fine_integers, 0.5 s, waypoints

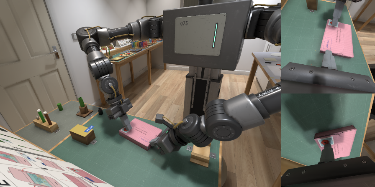R 497 -153 840, 2 42 -91, -100 3 -1, 0. L 505 -16 830, -2 -74 -68, -100 3 0, 0. Camera 839 213 1265, -69 -56 -46, -59 80 -8
49701,-15330,84018,-19552,20050,4196,0,50458,-1632,82960,17049,-17520,7524,0

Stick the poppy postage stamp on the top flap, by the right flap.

49782,-14750,82735,-19522,20017,4338,19,50485,-1992,82556,17024,-17517,7452,0
